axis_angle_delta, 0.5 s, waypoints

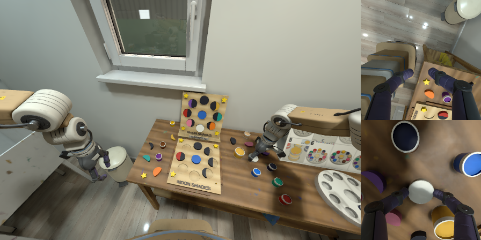R 444 -402 19, 0 0 -100, -56 83 0, 43, tips 0 -30 146, 0 30 146. L 308 300 147, 0 0 -100, 99 13 0, 27, tips 0 22 146, 0 -21 147. Base. Camera 101 0 622, 72 1 -69, 1 -100 0

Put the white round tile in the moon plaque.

right position: -1.8 2.4 5.1; rotation: -0.47 -0.77 -0.43 0.2; gripper: 2.8; thumb: 0.0 0.9 -0.2; index: 0.0 -1.3 -0.3
left position: 0.0 0.0 0.0; rotation: -0.17 0.36 0.92 0.6; gripper: 2.7; thumb: 0.0 0.0 0.0; index: 0.0 -0.1 0.1
base: 0.0 0.0 0.0
